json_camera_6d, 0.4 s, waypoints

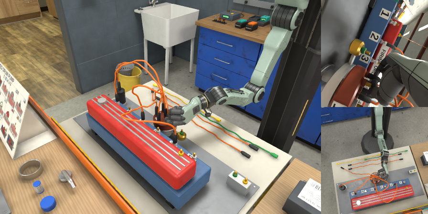R 22 42 1076, -94 5 33, -25 53 -81, 2, tips 24 42 127, 24 72 132, 8 54 75, -14 52 68. Base. Camera 1618, -1 -81 -59
{"arm": {"position": [0.022, 0.042, 1.076], "rotation": [0.217, 0.847, 0.486, -0.251, 0.529, -0.810], "gripper": 0.002, "thumb": [0.024, 0.042, 0.127], "index": [0.024, 0.072, 0.132], "middle": [0.008, 0.054, 0.075], "ring": [-0.014, 0.052, 0.068]}, "base": [0.000, 0.000, 0.000]}

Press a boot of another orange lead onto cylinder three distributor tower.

{"arm": {"position": [0.022, 0.041, 1.076], "rotation": [0.218, 0.847, 0.485, -0.253, 0.529, -0.810], "gripper": 0.007, "thumb": [0.024, 0.037, 0.126], "index": [0.023, 0.077, 0.131], "middle": [0.008, 0.054, 0.077], "ring": [-0.014, 0.051, 0.069]}, "base": [0.000, 0.000, 0.000]}
